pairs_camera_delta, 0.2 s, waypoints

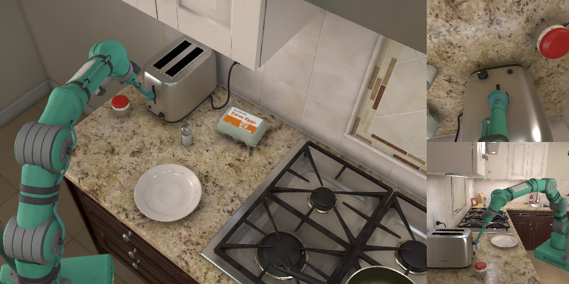R -212 -149 1585, 27 29 92, -78 -49 39, 40. Camera 1264, 0 -61 -79

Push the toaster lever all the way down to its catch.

position x=+0 y=+29 z=+37 rotation rx=-0.4 ry=-0.1 rz=+0.4
